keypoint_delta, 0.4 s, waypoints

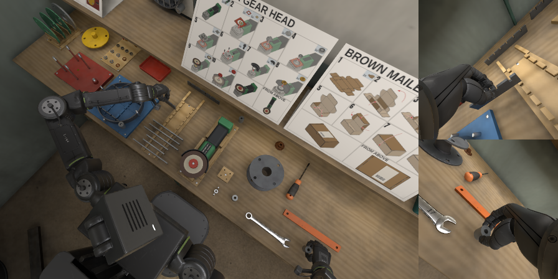R 405 960 -107, 0 100 0, 50 0 87, 17, tips 13 23 104, 20 54 105, 5 52 105, -8 36 47, -18 35 42. L -196 940 547, 1 100 2, -57 2 -82, 0, tips 12 -34 104, 21 -45 105, 6 -46 105, -8 -35 47, -18 -35 43. Base. Camera 1013, 2 94 34, 100 -2 0

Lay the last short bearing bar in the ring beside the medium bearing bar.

R500500500507499513492499487t502520493i498490497m499490496r500500500l500500500 L366491544503500509503499509t506464476i494520489m497518489r500501501l500500500
